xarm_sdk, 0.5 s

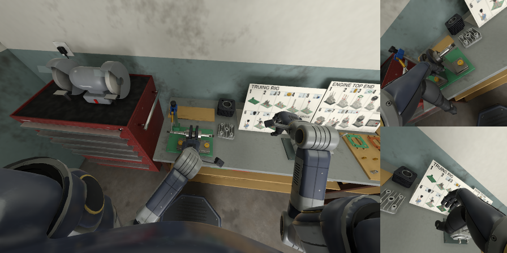R 462 -333 259, 22 -7 -97, 94 -25 23, 47, tips 15 16 124, 22 78 125, 4 78 126, -13 78 122, -28 80 109. L 338 13 147, 0 0 -100, -100 0 0, 96, tips 15 13 123, 21 -106 124, 4 -107 125, -12 -105 122, -28 -104 102. Base. Camera 102 7 730, 57 6 -82, 11 -99 0
right.set_servo_cartesian([462.4, -333.3, 258.7, 166.8, 0.6, 75.1])
right.set_gripper_position(414)
right.move_thumb(14.8, 15.9, 124.2)
right.move_index(21.5, 77.7, 125.0)
right.move_middle(3.5, 77.8, 125.5)
right.move_ring(-12.7, 78.3, 121.6)
right.move_little(-27.8, 80.1, 109.5)
left.set_servo_cartesian([338.4, 12.8, 146.9, 179.9, 0.0, -89.7])
left.set_gripper_position(850)
left.move_thumb(14.9, 12.6, 122.9)
left.move_index(21.0, -106.1, 124.1)
left.move_middle(3.9, -107.3, 124.9)
left.move_ring(-12.2, -105.4, 122.0)
left.move_little(-28.3, -104.4, 102.2)
base.move(0.0, 0.0, 0.0)

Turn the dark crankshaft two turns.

right.set_servo_cartesian([463.3, -333.5, 258.3, 166.9, 0.7, 75.1])
right.move_thumb(14.9, 16.3, 124.3)
right.move_index(21.5, 77.7, 124.9)
right.move_middle(3.6, 77.9, 125.5)
right.move_ring(-12.7, 78.4, 121.7)
right.move_little(-27.8, 80.3, 109.5)
left.set_servo_cartesian([321.2, 12.2, 131.0, 179.9, 0.0, -90.0])
left.move_thumb(15.0, 12.4, 123.4)
left.move_index(21.0, -105.7, 123.9)
left.move_middle(4.8, -106.2, 125.1)
left.move_ring(-12.7, -109.3, 121.4)
left.move_little(-27.6, -104.8, 102.6)
base.move(0.1, 0.0, 0.0)
